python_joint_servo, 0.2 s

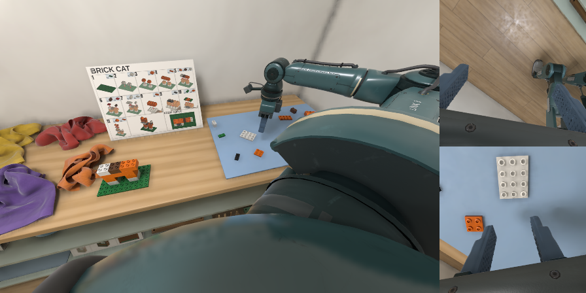R joints 80 101 -83 110 91 -86 -18, 309 -510 93, 0 0 -100, 46 -89 0, 46. L joints 19 103 -6 108 106 -99 16, 336 469 225, 0 0 -100, 0 -100 0, 110. Torso joints 355. Base. Head -44 46. Camera 87 -56 464, 50 -48 -72, -69 -72 0
right.servo_j([1.393, 1.768, -1.452, 1.918, 1.588, -1.506, -0.321])
right.gripper.move(0.046)
left.servo_j([0.334, 1.805, -0.108, 1.877, 1.856, -1.722, 0.275])
left.gripper.move(0.110)
torso.move(0.355)
base.move(0.000, 0.000, 0.000)
head.move(-0.767, 0.806)

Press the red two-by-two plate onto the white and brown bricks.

right.servo_j([1.363, 1.838, -1.459, 1.809, 1.594, -1.471, -0.438])
left.servo_j([0.332, 1.805, -0.105, 1.876, 1.856, -1.723, 0.275])
head.move(-0.765, 0.806)
